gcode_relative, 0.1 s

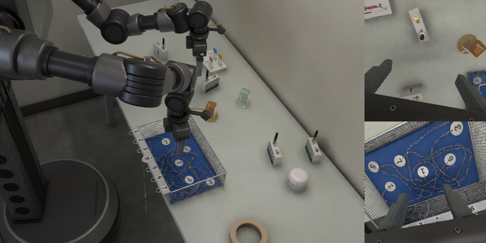R 528 -227 903, -1 0 -100, 17 -98 0, 61. L 629 124 945, 0 0 -100, 0 -100 0, 110. Base. Camera 435 -1095 1956, 8 67 -74, 100 -9 3

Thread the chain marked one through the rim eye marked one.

T1 G91 G1 X2.0 Y0.7 Z-0.1 A0.0 B-0.1 C0.3 S61.0
